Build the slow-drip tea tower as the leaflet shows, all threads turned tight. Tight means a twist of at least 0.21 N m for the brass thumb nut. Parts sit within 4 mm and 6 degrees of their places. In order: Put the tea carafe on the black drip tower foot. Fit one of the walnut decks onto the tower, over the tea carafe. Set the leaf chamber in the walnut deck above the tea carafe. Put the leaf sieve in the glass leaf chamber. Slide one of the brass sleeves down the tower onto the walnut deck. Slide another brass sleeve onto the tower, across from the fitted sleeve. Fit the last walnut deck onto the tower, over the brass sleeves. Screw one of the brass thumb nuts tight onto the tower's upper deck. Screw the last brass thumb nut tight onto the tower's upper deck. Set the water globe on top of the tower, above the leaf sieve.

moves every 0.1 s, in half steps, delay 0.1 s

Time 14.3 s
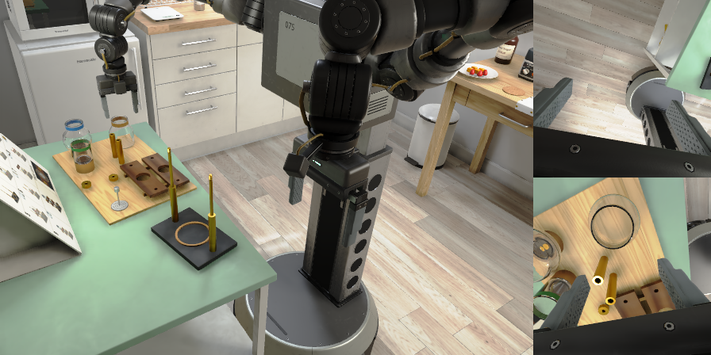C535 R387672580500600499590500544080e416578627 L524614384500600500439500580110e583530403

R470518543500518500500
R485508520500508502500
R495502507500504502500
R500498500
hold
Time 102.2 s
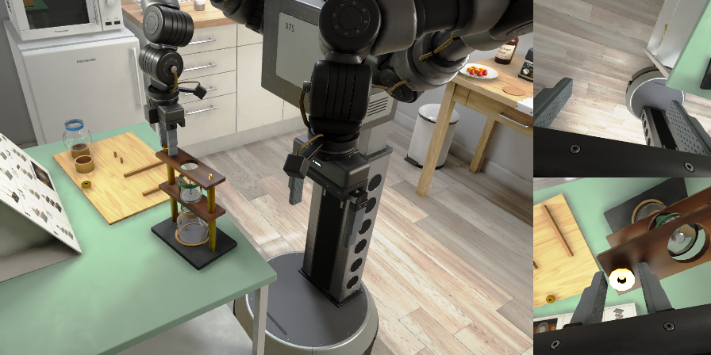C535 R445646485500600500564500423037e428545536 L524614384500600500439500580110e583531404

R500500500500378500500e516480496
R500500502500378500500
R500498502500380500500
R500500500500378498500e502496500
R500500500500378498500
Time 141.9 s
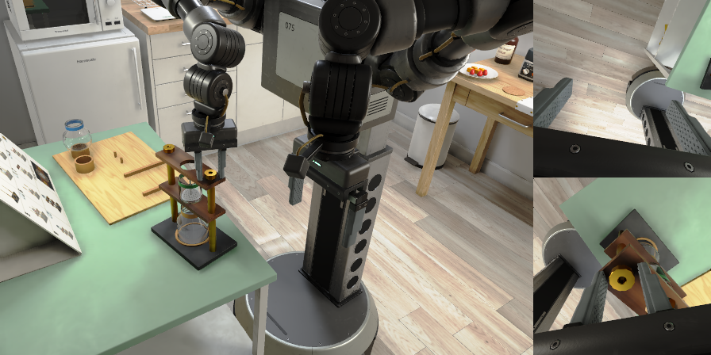C535 R474646458500600499411500454037e449553510 L524614384500600500439500580110e583530404

R500500502500378500500
R500500500500378500500
R500500500500378500500e522472501
R500500500500380500500
R500498502500378500500
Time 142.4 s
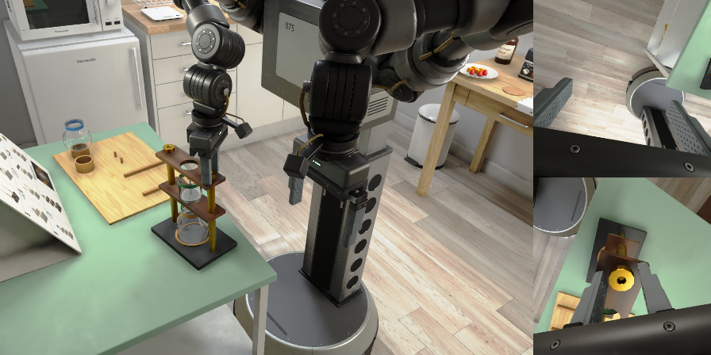C535 R474646458500600500486500401037e453547510 L524614384500600500439500580110e583530404

R500498500500378500500e512488500
R500500500500380500500e502498500
R498500500500380500500
R498500500500380500500e500500500
R500500500500378500500e494506501
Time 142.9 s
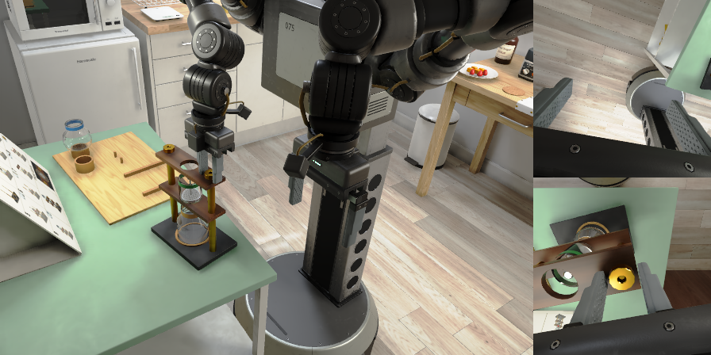C535 R473646458500600500585500447037e456544510 L524614384500600500439500580110e583530404

R500500500500378498500e496504501
R500500502500378500500e498500500
R500500502500380500500e500500500
R500500500500378500500e502500500
R500498500500378500500e502500500
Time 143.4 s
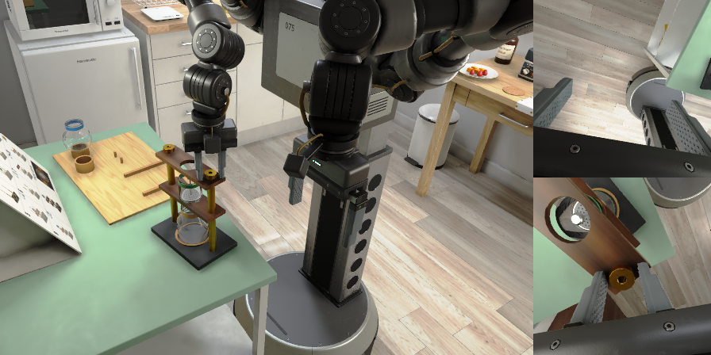C535 R474646458500600500593500537037e455544510 L524614384500600500439500580110e583530404

R500498500500378500500e504496499
R500500500500378500500e500500500
R500500502500378500500e496504499
R500500500500378500500
R498500500500380500500
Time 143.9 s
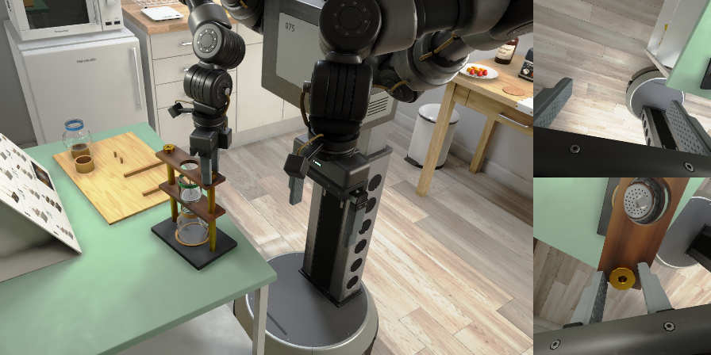C535 R474646458500600500514500599037e455544510 L524614384500600500439500580110e583530404

R500500500500404500500
R500498502500448500500
hold
hold
R500500500500500500463
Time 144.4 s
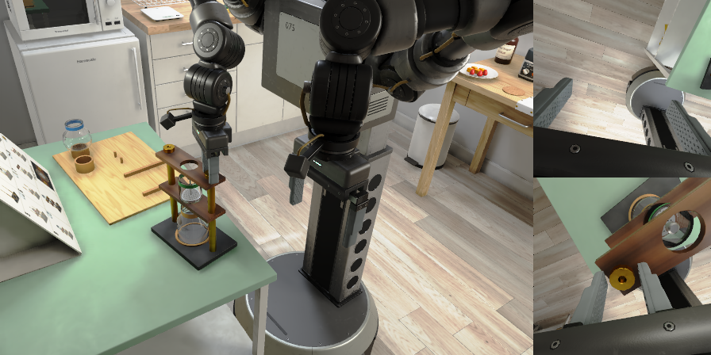C535 R473646458499600500461500592037e458541510 L524614384500600500439500580110e583530404

hold
hold
hold
hold
R500500500
R500500500500526500500
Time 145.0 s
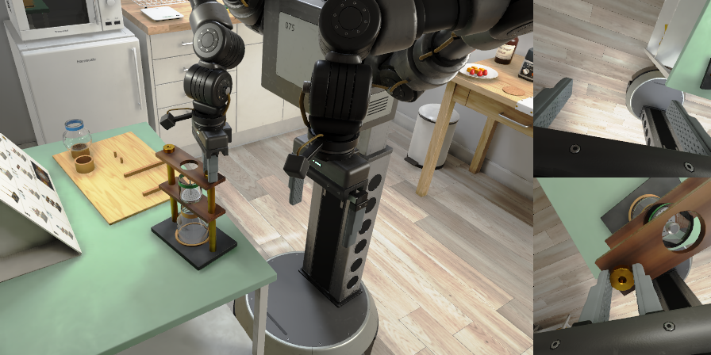C535 R473646458499600500461500592025e458541510 L524614384500600500439500580110e583530404

R500500500500570500500
R500500500500604500500
R500500500500618500500
R500500500500622500500
R500500500500622500500
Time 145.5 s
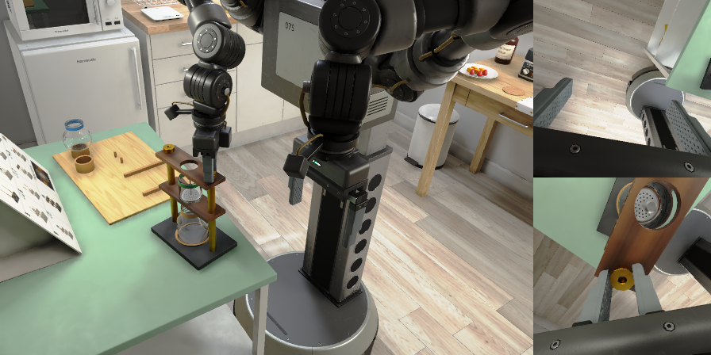C535 R473646458500600500520500598025e455545510 L524614384500600500439500580110e583530404

R500500500500622500500
R500500500500622500500
R500500500500622500500
R500500498500622500500
R500500498500622500500
